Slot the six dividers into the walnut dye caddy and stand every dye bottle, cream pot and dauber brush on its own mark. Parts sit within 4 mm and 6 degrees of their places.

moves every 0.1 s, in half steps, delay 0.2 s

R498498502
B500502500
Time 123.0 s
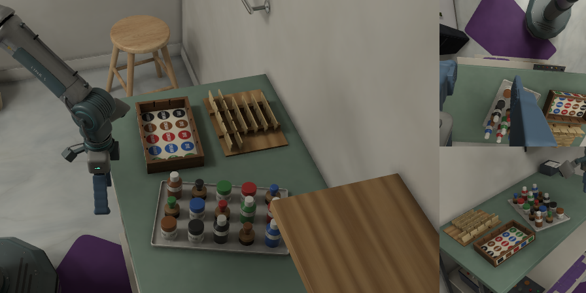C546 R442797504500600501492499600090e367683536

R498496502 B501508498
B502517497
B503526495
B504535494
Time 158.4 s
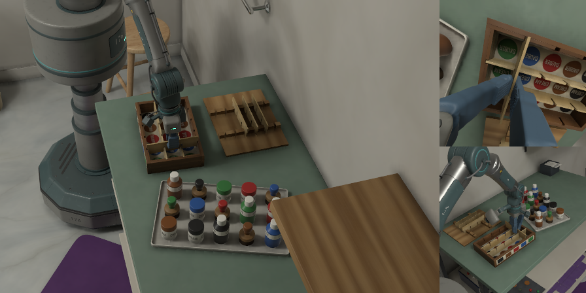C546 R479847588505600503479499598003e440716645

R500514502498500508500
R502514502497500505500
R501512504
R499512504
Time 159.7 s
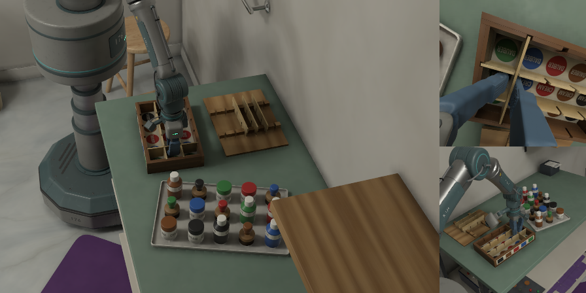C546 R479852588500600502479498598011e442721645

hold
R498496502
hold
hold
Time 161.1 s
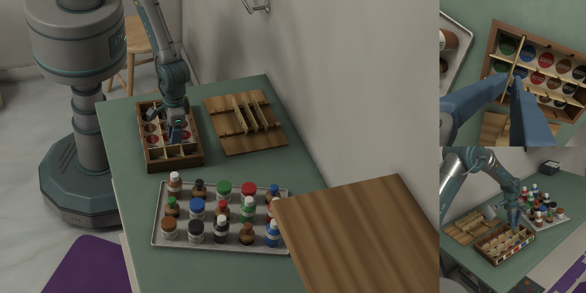C546 R481840590500600501473499596011e442712649

R554496538500462500500
R555496538500462500500
R555496537501462498500
R555496537501462498500
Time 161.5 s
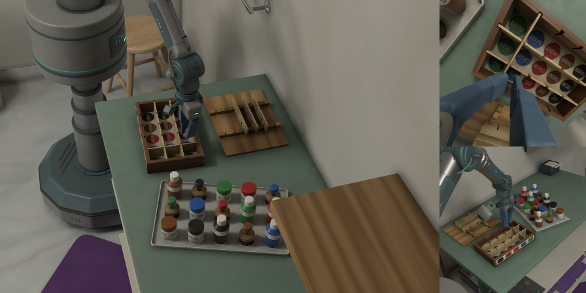C546 R491840596499600501451499587011e447713653

R554496537500462497500
R556498539498462499500
R556498537499460499500
R555498537500460500500
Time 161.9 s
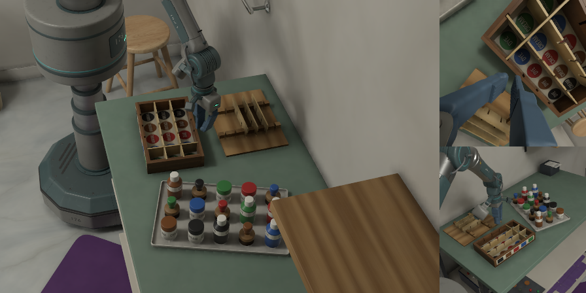C546 R503839603500600501430499571011e453714657

R555496538500462500500
R554496538499462498500
R554496538499462498500
R556496537500462500500
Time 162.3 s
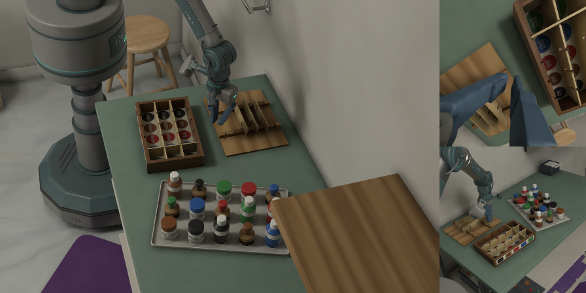C546 R514840610499600501413499549011e459716661

R556496538500462500500
R556496536499460498500
R555496537499460498500
R554496537500462498500
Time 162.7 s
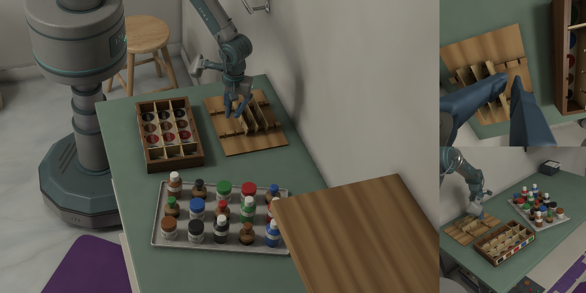C546 R526839618499600500403499525011e465719666

R555496538500462500500
R554496536500462500500
R551498535500464500500
R544500530500470498500
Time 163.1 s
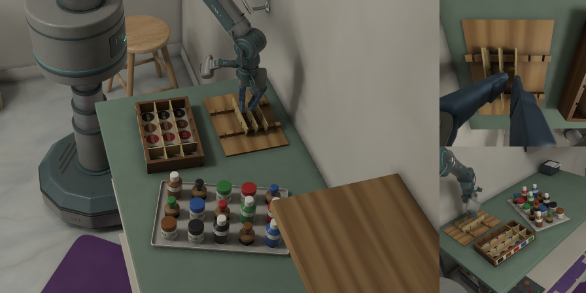C546 R537839625500600500400500497011e470723670

R533508523500478498500
R523514517500484498500
R512512511
R503504505498496499500
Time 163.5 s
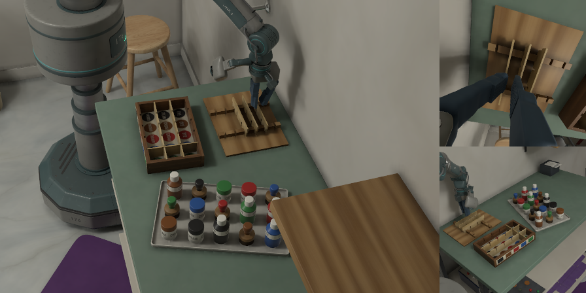C546 R546840630500600500403500476011e475728673

hold
hold
R499506504
R499516504501500498500
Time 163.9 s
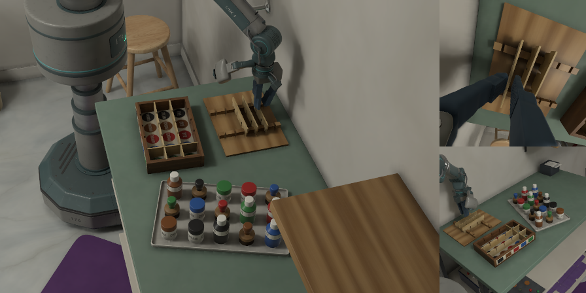C546 R548842631500600500404500471011e476730674

R499528504
R499532502
R499530504
R499524504
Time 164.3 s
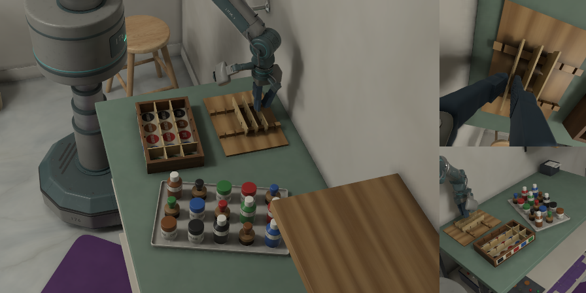C546 R548845632501600500404501471011e476732673

R501516504
R501510502
R501502502
hold
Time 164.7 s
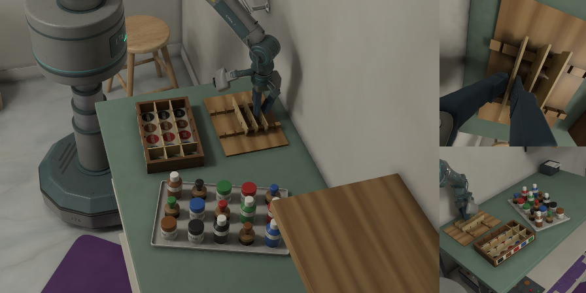C546 R548851632501600500404501472011e477736673

hold
hold
R499496502500500500489
hold
